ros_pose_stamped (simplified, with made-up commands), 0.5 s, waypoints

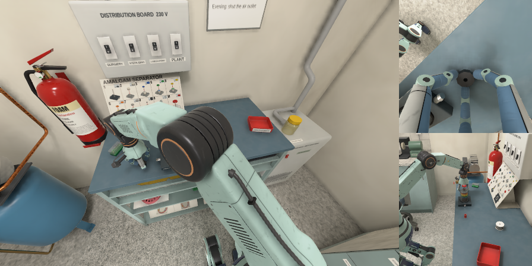R 447 394 21, 0 1 -100, 92 39 0, 33, tips 0 -25 147, 22 13 147, -20 11 147. Base. Head -11 46. Camera 60 194 573, 68 -14 -72, -20 -98 0
pose: {position: {x: 0.4469, y: 0.3935, z: 0.0207}, orientation: {x: -0.553, y: -0.833, z: -0.004, w: 0.002}}
gripper: {position: 0.0330}
thumb: {thumb_x: 0.0000, thumb_y: -0.0250, thumb_z: 0.1466}
index: {index_x: 0.0219, index_y: 0.0129, index_z: 0.1470}
middle: {middle_x: -0.0202, middle_y: 0.0111, middle_z: 0.1467}
base: {forward: 0.0000, left: 0.0000, turn_left: 0.000}
head: {pan: -0.201, tilt: 0.801}

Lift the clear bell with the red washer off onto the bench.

pose: {position: {x: 0.4464, y: 0.3828, z: 0.1411}, orientation: {x: -0.553, y: -0.833, z: -0.004, w: 0.002}}
gripper: {position: 0.0855}
thumb: {thumb_x: 0.0000, thumb_y: -0.0509, thumb_z: 0.1467}
index: {index_x: 0.0444, index_y: 0.0257, index_z: 0.1469}
middle: {middle_x: -0.0436, middle_y: 0.0252, middle_z: 0.1466}
head: {pan: -0.203, tilt: 0.800}
